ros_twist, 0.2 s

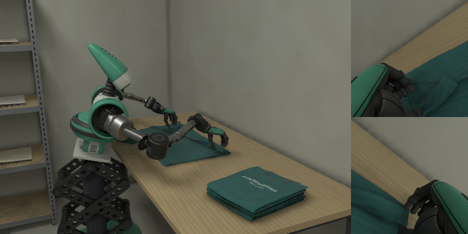R 653 -135 54, 23 6 -97, 95 20 24, 29, tips 15 25 124, 21 69 125, 4 69 126, -12 70 122, -28 71 109. L 474 293 62, 22 11 -97, -88 -41 -25, 30, tips 15 -25 124, 21 -69 125, 4 -69 125, -12 -69 122, -28 -71 109. Base. Camera 92 -1896 707, 18 95 -26, 98 -19 -2

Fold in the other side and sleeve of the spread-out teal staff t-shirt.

right_twist: {linear: {x: -0.040, y: -0.011, z: 0.050}, angular: {x: -0.06, y: 0.24, z: 0.00}}
right_gripper: {position: 0.029}
right_thumb: {thumb_x: 0.000, thumb_y: 0.000, thumb_z: 0.000}
right_index: {index_x: 0.000, index_y: 0.000, index_z: 0.000}
right_middle: {middle_x: 0.000, middle_y: 0.000, middle_z: 0.000}
right_ring: {ring_x: 0.000, ring_y: 0.000, ring_z: 0.000}
right_little: {little_x: 0.000, little_y: 0.000, little_z: 0.000}
left_twist: {linear: {x: -0.004, y: 0.001, z: 0.053}, angular: {x: -0.10, y: 0.22, z: -0.14}}
left_gripper: {position: 0.030}
left_thumb: {thumb_x: 0.000, thumb_y: 0.000, thumb_z: 0.000}
left_index: {index_x: 0.000, index_y: 0.000, index_z: 0.000}
left_middle: {middle_x: 0.000, middle_y: 0.000, middle_z: 0.000}
left_ring: {ring_x: 0.000, ring_y: 0.000, ring_z: 0.000}
left_little: {little_x: 0.000, little_y: 0.000, little_z: 0.000}
cmd_vel: {linear: {x: 0.000, y: 0.000}, angular: {z: 0.00}}
